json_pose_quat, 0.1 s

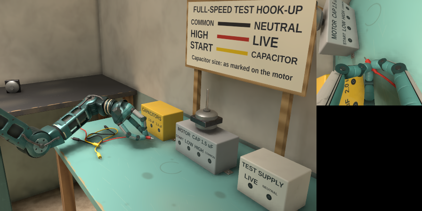R 111 582 891, 65 44 -62, -51 -34 -79, 2, tips 0 -3 147, 11 6 151, -11 6 151. Base. Camera 978 85 1341, -80 51 -32, 54 84 0
{"arm": {"position": [0.111, 0.582, 0.891], "rotation": [0.387, -0.794, 0.422, -0.203], "gripper": 0.002, "thumb": [0.000, -0.003, 0.147], "index": [0.011, 0.006, 0.151], "middle": [-0.011, 0.006, 0.151]}, "base": [0.000, 0.000, 0.000]}

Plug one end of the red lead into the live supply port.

{"arm": {"gripper": 0.000, "thumb": [0.000, 0.001, 0.144], "index": [-0.005, -0.003, 0.141], "middle": [0.007, -0.004, 0.140]}, "base": [0.010, 0.000, 0.000]}
